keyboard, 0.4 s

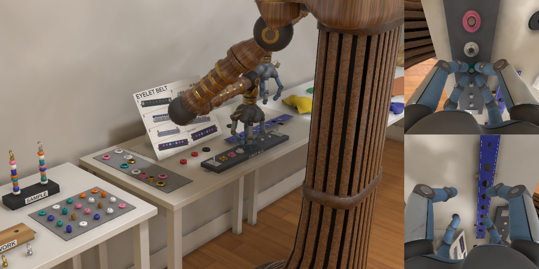R 309 804 2478, 0 100 0, 3 0 -100, 96, tips 0 -58 179, 58 0 178, 0 58 178, -58 0 178. L 208 894 2118, 0 100 0, -100 0 -4, 28, tips 0 24 179, 24 0 178, 0 -23 179, -23 0 178. Base. Camera 942, 0 38 93, 100 -1 0

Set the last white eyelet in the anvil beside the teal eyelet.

R> x1 L> a45 r44 s33 i1 e1 z3 index 0 0 1 middle 0 1 0
